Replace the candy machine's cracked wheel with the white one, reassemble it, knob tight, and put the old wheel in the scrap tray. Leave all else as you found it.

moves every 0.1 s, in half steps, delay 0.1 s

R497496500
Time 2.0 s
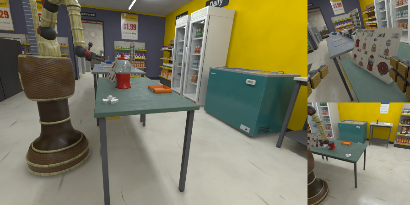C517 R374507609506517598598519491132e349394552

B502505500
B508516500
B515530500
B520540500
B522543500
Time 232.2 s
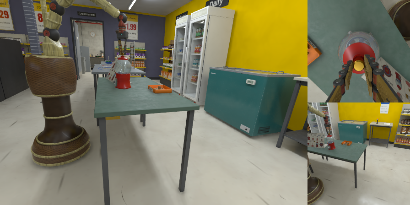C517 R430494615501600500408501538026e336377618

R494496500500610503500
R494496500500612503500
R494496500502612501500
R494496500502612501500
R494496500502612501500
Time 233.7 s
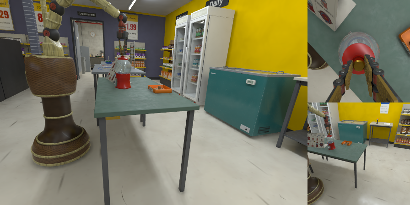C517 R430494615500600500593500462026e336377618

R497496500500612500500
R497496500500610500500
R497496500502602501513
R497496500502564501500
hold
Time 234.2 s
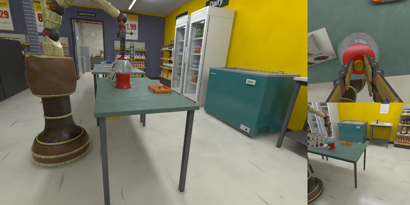C517 R430494615500600500520500402026e336377618

R496496499500502500500
hold
hold
R497496503
hold
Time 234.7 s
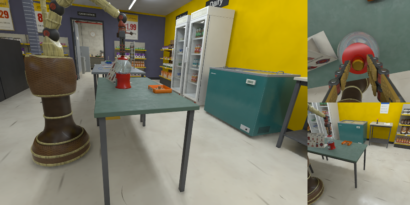C517 R430494615500600500516500401039e336377618

hold
hold
R497496500500454500500
R497496500500408500500
R497496500500392500500
R496496502500390500500
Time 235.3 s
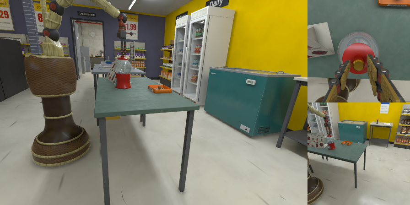C517 R430494615500600500548500412039e336377618

R496496502500390500500
R496496502501390498500
R497496500501390498500
R497496500500390500500
R499498502498390499500
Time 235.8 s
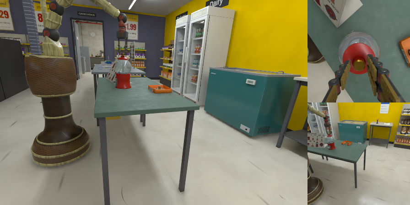C517 R430494615500600500600500498039e336377618

R497498503500390500500
R496496502500390500500
R497496500501390498500
R497496500501390498500
R497496500500390500500
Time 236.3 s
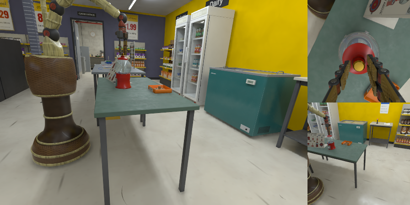C517 R430494615500600500552500585039e336377618

R496496502498390499500
R496498502498390499500
R496496502500390500500
R497496500500390500500
R497496500500390500500
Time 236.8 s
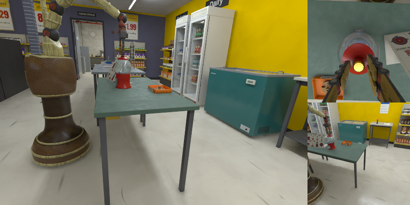C517 R430494615500600500452500588039e336377618

R497496500500390500500
R499496502501390498500
R497496503501390498500
R496496502500390500500
R497496500498390499500
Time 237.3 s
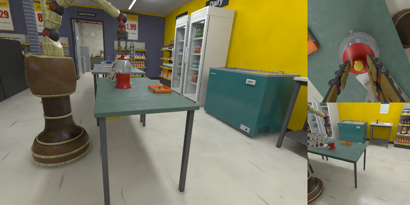C517 R430494615500600500400500502039e336377618

R497498500501390498500
R496496502501392498500
R497496500500392500500
R497496500498398499500
R497498503500436500500
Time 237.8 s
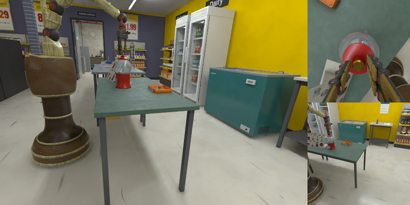C517 R430494615500600500448500415039e336377618

R497496503500478500500
Re510496501
R497496500501500498476
hold
hold
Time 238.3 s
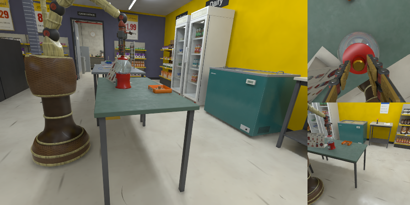C517 R430494615500600500474500403039e336377618

hold
hold
hold
hold
hold
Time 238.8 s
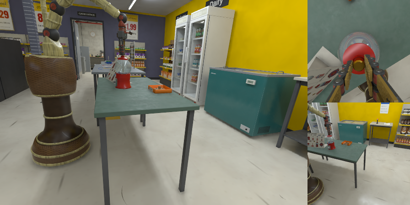C517 R430494615500600500474500403027e336377618

hold
hold
hold
hold
R496496499500546500500
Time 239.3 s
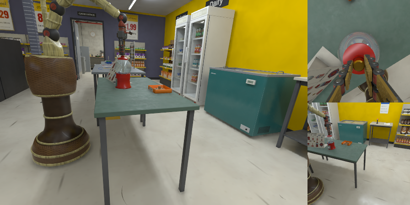C517 R430494615500600500474500403026e336377618

R496496499499594502500
R496496499499610502500
R496496499499610502500
R496496499499612502500
R496496499499612502500
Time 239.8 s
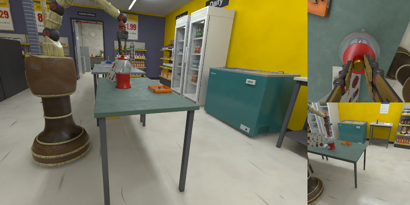C517 R430494615500600500415500447026e336377618

R496496499499612502500
R496496499500612503500
R496496499500612503500
R496496499500610503500
R494496500500610503500
